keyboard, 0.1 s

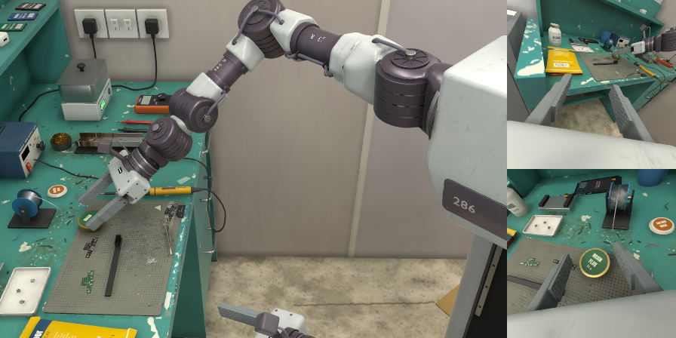R -343 741 853, -75 57 -33, -41 -1 91, 72. L -71 693 531, -85 20 48, 49 0 87, 66. Camera 780, 0 60 80, 100 1 0

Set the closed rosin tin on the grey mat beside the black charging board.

R> d10 r17 w5
